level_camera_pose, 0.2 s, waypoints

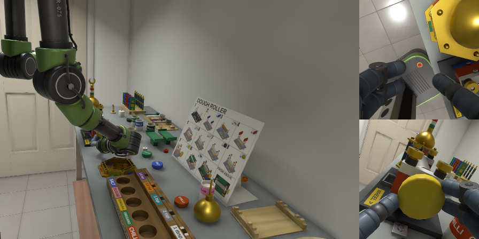R -301 379 1040, -44 0 90, 78 -50 38, 43, tips 0 -29 144, 12 31 146, -12 31 146. L -535 253 1300, 0 100 0, 100 0 1, 28, tips 0 23 145, 12 -22 147, -12 -22 146. Base. Camera 456, 3 26 96, 100 -10 0
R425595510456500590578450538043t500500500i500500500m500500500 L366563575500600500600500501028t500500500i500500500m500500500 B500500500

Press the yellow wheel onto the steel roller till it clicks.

R425595511457500590578450537028t500525491i500478494m500478494 L366563575500600500600500501029
